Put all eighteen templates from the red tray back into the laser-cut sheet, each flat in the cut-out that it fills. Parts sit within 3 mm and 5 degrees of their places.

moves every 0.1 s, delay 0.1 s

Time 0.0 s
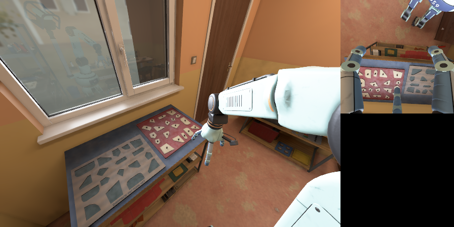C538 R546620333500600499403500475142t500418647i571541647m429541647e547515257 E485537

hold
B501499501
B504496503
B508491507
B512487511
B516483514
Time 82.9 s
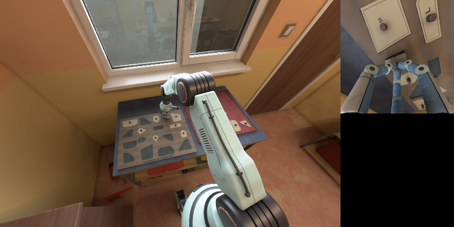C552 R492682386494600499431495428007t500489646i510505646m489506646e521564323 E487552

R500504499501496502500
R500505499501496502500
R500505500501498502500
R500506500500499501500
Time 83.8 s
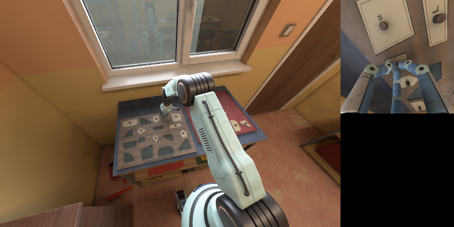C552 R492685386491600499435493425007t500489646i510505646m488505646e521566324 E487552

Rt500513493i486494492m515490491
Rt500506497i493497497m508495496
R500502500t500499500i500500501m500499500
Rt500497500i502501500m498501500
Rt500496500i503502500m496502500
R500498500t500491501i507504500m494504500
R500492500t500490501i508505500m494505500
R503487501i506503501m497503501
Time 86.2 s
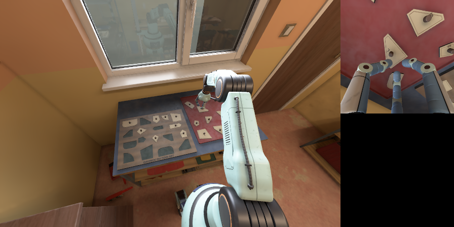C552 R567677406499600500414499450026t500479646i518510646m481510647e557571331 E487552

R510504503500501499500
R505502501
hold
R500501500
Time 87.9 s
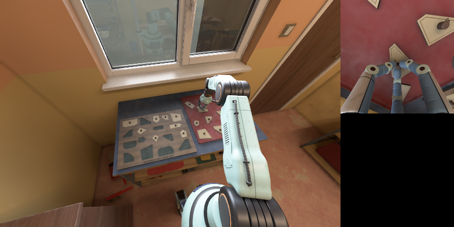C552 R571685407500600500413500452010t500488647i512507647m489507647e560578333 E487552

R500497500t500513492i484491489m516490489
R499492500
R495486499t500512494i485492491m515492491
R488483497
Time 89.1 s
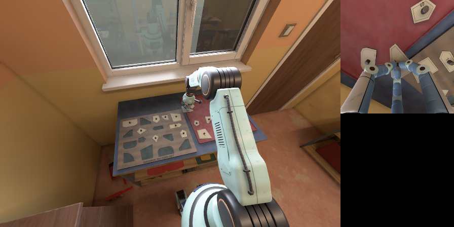C552 R532675398501600500413501451006t500490646i511506646m490505646e541562327 E487552

R440500484
R441500484
R441499484499499500500
R440500484
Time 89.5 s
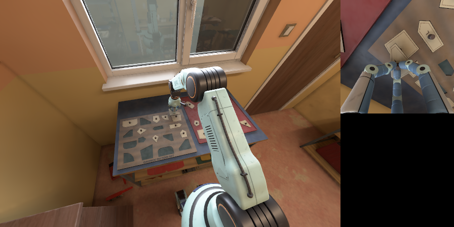C552 R509675391500600501413501451006t500490646i511506646m490505646e528560323 E487552

R440500484t500511494i486491491
R441500484
R441501484
R441503485
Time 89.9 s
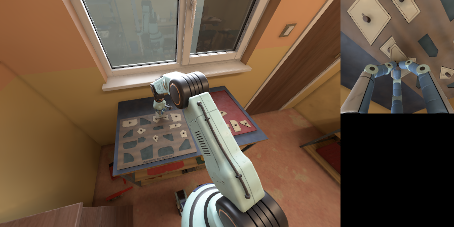C552 R483675384501600500413501450006t500490646i511506646m490505646e515563320 E487552

R447506486500499501500
R454508488
R464511490
R475512493
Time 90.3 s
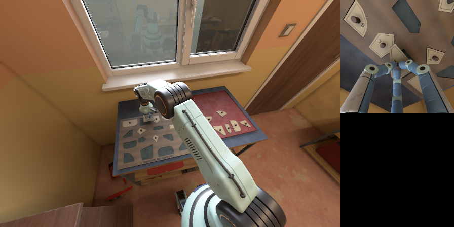C552 R457678378501600500414501449006t500490646i511506646m490505646e502571317 E487552

R486510497
R493507499
R498503500
R500501500
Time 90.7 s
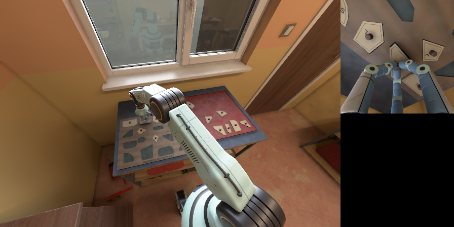C552 R452682376501600500414500449006t500490646i511506646m490505646e498576316 E487552

hold
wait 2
R500502500500499500500
R500505499500497500500
R500506499
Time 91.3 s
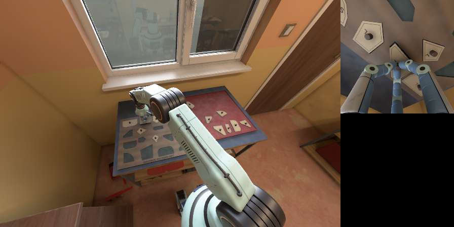C552 R452682376500600500414500449006t500490646i511506646m490505646e498577316 E487552

R500506500
R500506500
R500505500
R500503500
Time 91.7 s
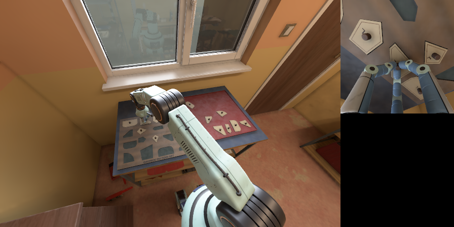C552 R452685376500600500415500447006t500490646i511506646m490505646e498578316 E487552

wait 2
R500501500t500507497i491494495m510495495
R500502500t500501499i498499499m502499499
R500501500t500498500i501501500m499501500
R501500500t500496500i503502500m497502500
R501495500t500492500i506504500m493504500
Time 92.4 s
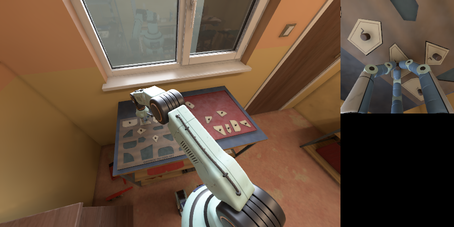C552 R452685376500600500415500447009t500488646i512507646m489506646e498579316 E487552

R501489500t500492500i508504500m492504500
R505484502i504502501m494503501
R511484506t500497501m497502501
R523485512500501500500
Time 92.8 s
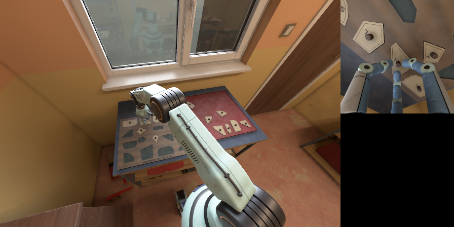C552 R453681377500600500415500447025t500480646i518511646m482510646e499575316 E487552

R535489517501502500500
R548493523501503500500
R557496527500503500500
R559498529500503500500
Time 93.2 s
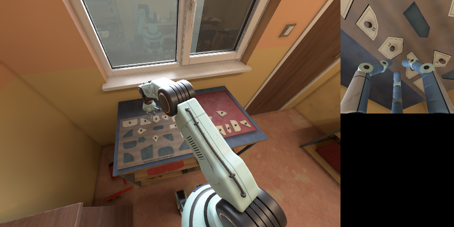C552 R468677384500600501414501450026t500479647i518510647m481511647e507569319 E487552

R560500529501503499500
R559500528501503499500
R560500529501503500500
R560500529501503500500
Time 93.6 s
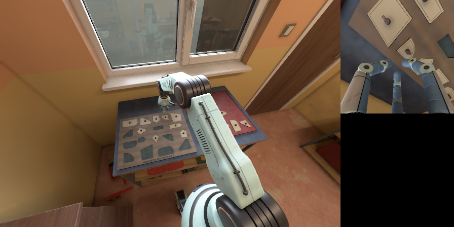C552 R494676396500600502411501454026t500479647i518510647m481511647e520569325 E487552

R561500529501504500500
R558500528501504500500
R558500528501503499500
R555502527501502499500
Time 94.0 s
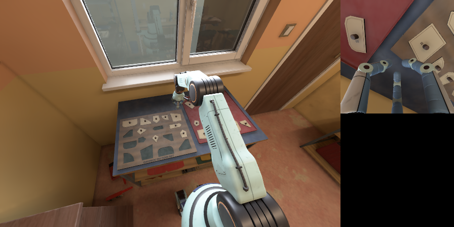C552 R520676409499600503409500459026t500479647i518510647m481511647e534573330 E487552

R547504523501502500500
R535505517501502500500
R524505512
R514505507500501499500
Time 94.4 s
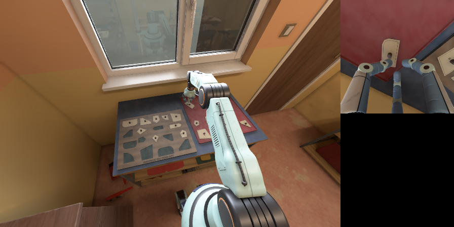C552 R540677418499600503408501461026t500479647i518510647m481511647e545584334 E487552

R506504504
R502502501
hold
R500500500
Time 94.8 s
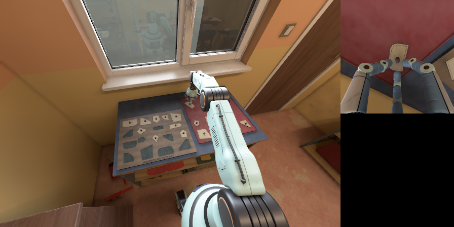C552 R545679420500600503407501462026t500479647i518510647m481511647e547589335 E487552

hold
R500501500
R500504500
R500509500t500506500i495497500m505497500
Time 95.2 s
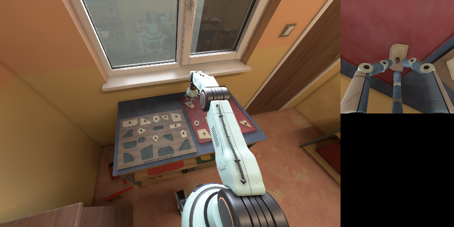C552 R545679420500600503407502462026t500479647i518510647m481511647e547589335 E487552

R501512500
R501513500t500506500i495497500m505497500
R500511501t500506500i495497500m505497500
R500508500t500506500i495497500m505497500
